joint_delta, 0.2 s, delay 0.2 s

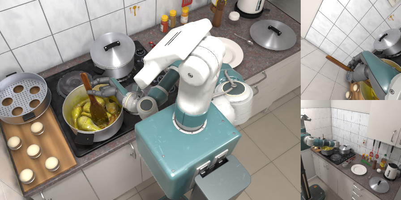R joints 75 27 -113 133 150 84 9, 436 124 304, 42 91 -4, 91 -42 0, 2, tips 13 38 124, 22 55 125, 7 55 125, -10 43 56, -22 42 51. Torso joints 885. Base. Camera -182 248 1084, 49 -30 -82, -52 -85 -1

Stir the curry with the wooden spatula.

R345343604389456660384498t505531486i498487495m498483490r500500500l500500500 B500500500
